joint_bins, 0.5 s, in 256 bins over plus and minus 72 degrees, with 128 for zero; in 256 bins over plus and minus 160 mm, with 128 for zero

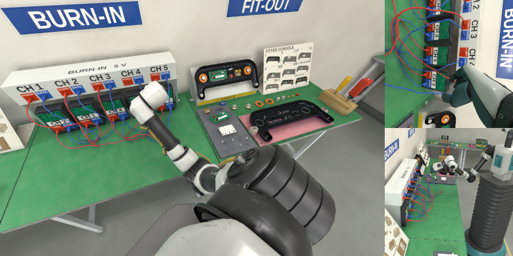R joints 23 11 107 -16 -80 -31, 532 -394 227, 13 -69 -71, 98 19 0, 11, tips 15 29 124, 16 66 126, 6 44 74, -10 40 66, -21 39 60. Torso joints 370. Base. Head -49 49. Camera 54 -63 688, 42 -50 -76, -75 -66 2

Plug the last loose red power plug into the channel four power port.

131 109 101 76 121 173 29 128 128 128 128 128 128 128 128 128 128 128 128 128 128 128 128 128 128 128 128 128
